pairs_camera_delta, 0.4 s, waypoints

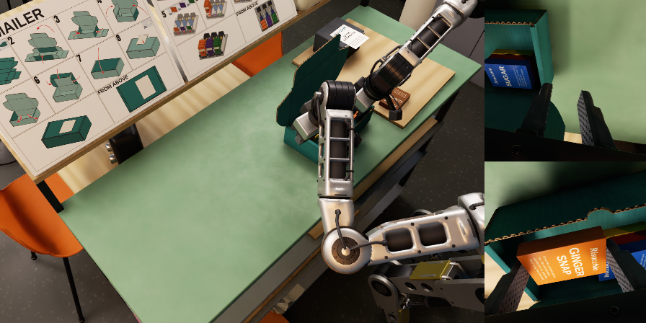R 297 -138 1144, -27 34 90, -67 60 -43, 83. L 155 -62 1000, -14 30 94, -83 49 -28, 30. Base. Camera 925, 0 -59 -81

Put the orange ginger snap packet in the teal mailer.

R: position x=-1 y=+34 z=+44 rotation rx=-0.1 ry=-0.3 rz=+0.0 grip=-10 | L: position x=+0 y=+0 z=+0 | base forward=+0 left=+0 turn_left=+0.0
